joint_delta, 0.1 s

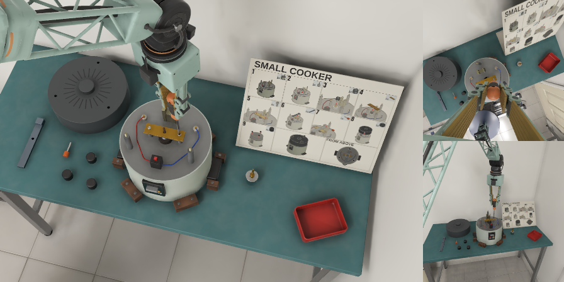R joints 33 35 89 0 55 -3, 725 -453 1118, 2 -1 -100, -50 -86 0, 31. Torso joints 146. Base. Camera 168 -679 2141, 43 10 -90, 24 -97 0

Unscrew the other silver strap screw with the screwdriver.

R502500503502494297469 B500500500
